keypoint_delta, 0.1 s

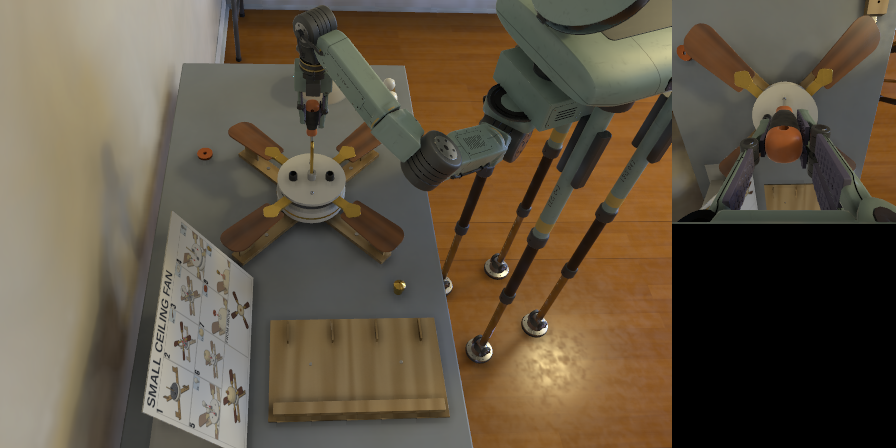R -6 996 1080, 0 100 0, 100 0 1, 31. Base. Camera 2042, 4 79 61, 100 -5 0

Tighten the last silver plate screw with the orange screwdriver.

R499502500506500511494500490 B500500500
